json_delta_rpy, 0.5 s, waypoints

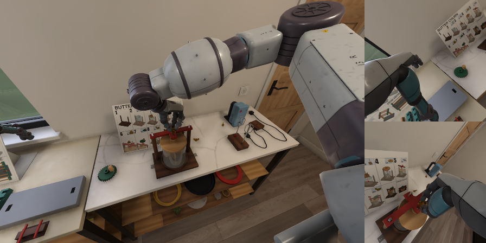R 578 -120 277, 1 0 -100, 43 -90 0, 8, tips 21 43 152, 34 73 154, 9 71 154. L 558 446 315, 0 0 -100, -97 26 0, 119, tips 21 28 143, 30 -144 145, 6 -144 146. Base. Head -18 40. Camera 137 -26 678, 73 -24 -64, -31 -95 0

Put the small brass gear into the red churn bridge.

{"right": {"position": {"x": 1.0, "y": 1.0, "z": -4.6}, "rotation": {"roll": 0.0, "pitch": 0.0, "yaw": -1.5}, "grip": 0.00, "thumb": {"thumb_x": 2.0, "thumb_y": 12.4, "thumb_z": -3.7}, "index": {"index_x": -1.7, "index_y": -7.9, "index_z": -2.6}, "middle": {"middle_x": -0.2, "middle_y": -5.0, "middle_z": -2.0}}, "left": {"position": {"x": 0.2, "y": 0.0, "z": -0.6}, "thumb": {"thumb_x": 0.1, "thumb_y": -0.3, "thumb_z": 0.1}, "index": {"index_x": 0.0, "index_y": -0.5, "index_z": -0.6}, "middle": {"middle_x": 0.1, "middle_y": 0.4, "middle_z": 0.5}}, "base": {"forward": 0.0, "left": -0.2, "turn_left": 0.0}, "head": {"pan": 0.1, "tilt": 0.0}}
